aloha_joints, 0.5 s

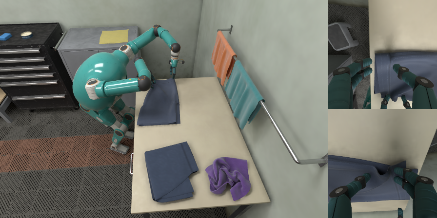R joints 135 20 -78 117 78 -92 22, 356 126 829, 40 9 -91, -24 97 -1, 52, tips 0 -35 145, 12 34 147, -12 34 147. L joints 134 88 -92 110 -68 82 -19, 490 250 863, -2 -13 -99, 37 -92 11, 46, tips 0 32 146, 12 -31 147, -12 -30 147. Torso joints 303. Base. Camera 791 -949 1802, -20 64 -74, 95 30 0
[2.332, 1.536, -1.600, 1.923, -1.182, 1.431, -0.339, 0.36, 0.000, 0.032, 0.146, 0.012, -0.031, 0.147, -0.012, -0.030, 0.147, 2.360, 0.357, -1.362, 2.039, 1.353, -1.613, 0.388, 0.41, 0.000, -0.035, 0.145, 0.012, 0.034, 0.147, -0.012, 0.034, 0.147, 0.303, 0.000, 0.000, 0.000]

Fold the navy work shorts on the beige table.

[2.327, 1.533, -1.603, 1.925, -1.187, 1.422, -0.336, 0.36, 0.000, 0.032, 0.146, 0.012, -0.031, 0.147, -0.012, -0.031, 0.147, 2.359, 0.354, -1.383, 2.040, 1.342, -1.597, 0.395, 0.41, 0.000, -0.035, 0.145, 0.012, 0.034, 0.147, -0.012, 0.033, 0.147, 0.302, 0.000, 0.000, 0.000]
